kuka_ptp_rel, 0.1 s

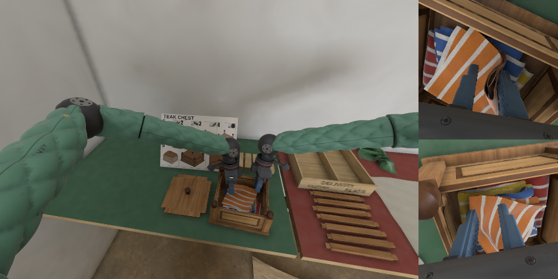R joints 97 58 -122 117 95 -64 -24, 614 -286 99, -19 15 -97, -96 20 21, 26. L joints 89 9 -114 96 101 -64 -19, 632 -178 77, -22 -6 -97, 96 -19 -21, 26. Torso joints 758. Camera 152 -17 732, 79 -10 -60, -13 -99 0

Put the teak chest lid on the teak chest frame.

R: PTP_REL {A1 0.23, A2 0.10, A3 0.18, A4 0.10, A5 0.22, A6 -0.31, A7 -0.02}
L: PTP_REL {A1 0.18, A2 0.09, A3 0.22, A4 0.12, A5 0.15, A6 -0.24, A7 0.01}
